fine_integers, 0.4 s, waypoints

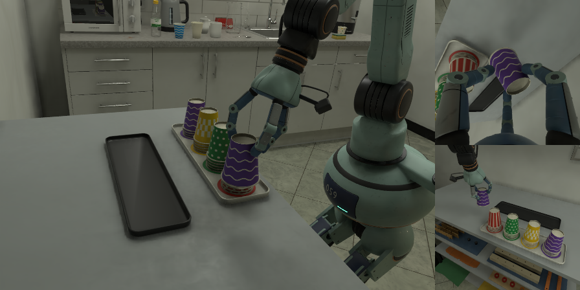R 451 152 1022, 39 8 -92, 90 19 40, 56, tips 0 -34 147, 32 18 147, -32 18 147. Base. Camera 756 667 1306, -37 -82 -44, -92 38 7
45096,15170,102224,17964,22056,4571,5631,0,-3435,14650,3239,1770,14722,-3249,1814,14711,0,0,0

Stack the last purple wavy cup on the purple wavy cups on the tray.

44032,6991,105943,19729,20384,4034,4141,0,-3482,14668,2891,1826,14671,-2880,1767,14668,-5,-6,0
